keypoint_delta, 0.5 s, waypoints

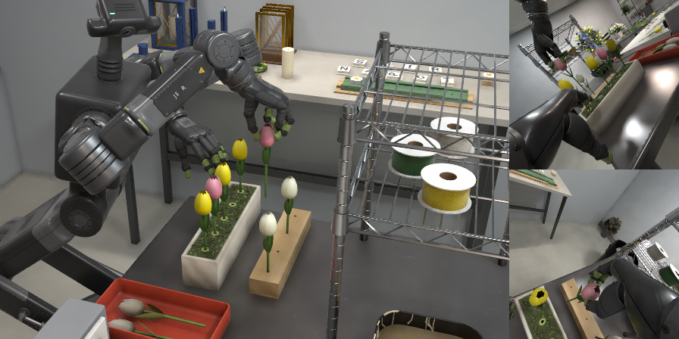R 27 587 1200, 0 100 1, 97 0 24, 24, tips 15 26 124, 24 65 126, 6 65 125, -10 43 56, -22 42 51. L -126 747 1318, 30 89 -34, -59 45 67, 96, tips 15 12 123, 21 -106 124, 4 -107 125, -13 -107 122, -28 -104 102. Camera 840, 0 49 87, 100 0 0

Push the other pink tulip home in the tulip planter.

R445505508512500504483501497t504523493i498486496m500491496r500500500l501499500 L500500500t500500500i500499500m500500500
